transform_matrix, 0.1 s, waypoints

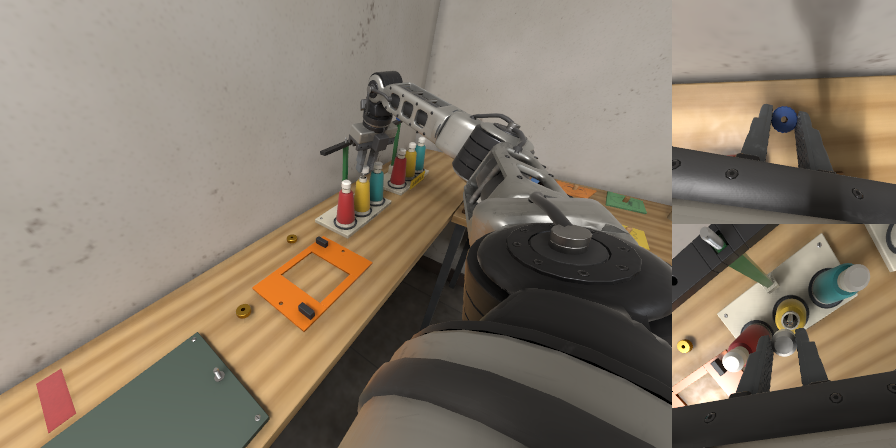R 445 -648 958, 24 -11 -97, -40 -92 0, 25. L 586 431 827, 45 -13 -88, -29 -96 0, 25. Base. Head -52 36. Camera 94 -69 1247, 50 -64 -59, -79 -62 0
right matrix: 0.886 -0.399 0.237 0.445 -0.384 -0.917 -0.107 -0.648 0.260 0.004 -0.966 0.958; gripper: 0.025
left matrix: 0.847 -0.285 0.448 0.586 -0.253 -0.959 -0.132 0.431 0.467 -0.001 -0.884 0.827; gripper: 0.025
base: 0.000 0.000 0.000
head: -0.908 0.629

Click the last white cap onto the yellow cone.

right matrix: 0.886 -0.399 0.236 0.454 -0.385 -0.917 -0.107 -0.660 0.259 0.004 -0.966 0.951; gripper: 0.000
left matrix: 0.847 -0.279 0.453 0.586 -0.244 -0.960 -0.134 0.431 0.472 0.003 -0.881 0.827; gripper: 0.000
head: -0.899 0.629
